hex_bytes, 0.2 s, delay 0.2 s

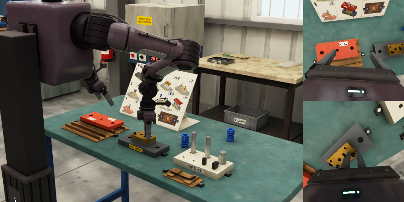R -15 650 1516, -1 100 0, 22 0 -98, 20. L -220 555 1721, 41 86 29, 58 0 -82, 110. Base. Camera 724, 0 31 95, 100 0 0

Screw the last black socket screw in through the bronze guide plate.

8008067FE7EE7FB260D278007FC801800800800002800800800
